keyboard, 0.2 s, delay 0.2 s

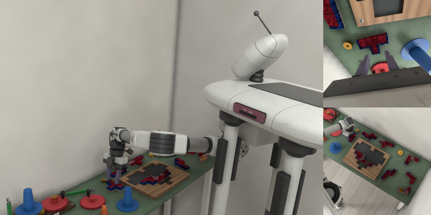R -190 757 1282, -11 98 -18, 85 0 -53, 44. Base. Camera 814, 2 29 96, 100 -6 0

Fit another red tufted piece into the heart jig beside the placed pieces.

> f1
